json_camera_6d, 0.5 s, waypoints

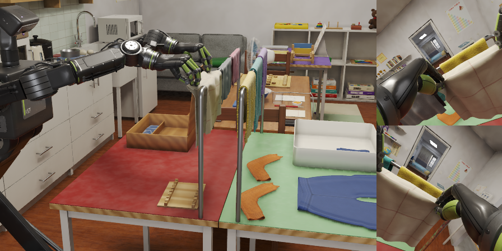R 20 -135 1486, 60 77 22, 79 -51 -35, 0, tips 15 41 123, 21 54 125, 4 54 124, -13 57 121, -28 52 109. L 62 -197 1659, 56 83 4, -78 51 35, 0, tips 14 -37 124, 21 -51 126, 4 -51 126, -12 -48 121, -27 -48 109. Base. Camera 1527, -1 -95 -30
{"right": {"position": [0.020, -0.135, 1.486], "rotation": [0.159, -0.378, 0.912, 0.786, -0.510, -0.348], "gripper": 0.000, "thumb": [0.015, 0.041, 0.123], "index": [0.021, 0.054, 0.125], "middle": [0.004, 0.054, 0.124], "ring": [-0.013, 0.057, 0.121], "little": [-0.028, 0.052, 0.109]}, "left": {"position": [0.062, -0.197, 1.659], "rotation": [-0.267, 0.223, -0.938, -0.784, 0.515, 0.346], "gripper": 0.000, "thumb": [0.014, -0.037, 0.124], "index": [0.021, -0.051, 0.126], "middle": [0.004, -0.051, 0.126], "ring": [-0.012, -0.048, 0.121], "little": [-0.027, -0.048, 0.109]}, "base": [0.000, 0.000, 0.000]}

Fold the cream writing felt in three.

{"right": {"position": [0.005, -0.117, 1.495], "rotation": [0.156, -0.376, 0.913, 0.773, -0.528, -0.350], "gripper": 0.000, "thumb": [0.017, 0.050, 0.119], "index": [0.021, 0.048, 0.123], "middle": [0.004, 0.053, 0.124], "ring": [-0.013, 0.057, 0.121], "little": [-0.028, 0.052, 0.109]}, "left": {"position": [0.048, -0.180, 1.668], "rotation": [-0.267, 0.220, -0.938, -0.771, 0.536, 0.345], "gripper": 0.000, "thumb": [0.017, -0.052, 0.119], "index": [0.020, -0.040, 0.121], "middle": [0.004, -0.046, 0.123], "ring": [-0.012, -0.048, 0.121], "little": [-0.027, -0.048, 0.109]}, "base": [0.000, 0.000, 0.000]}
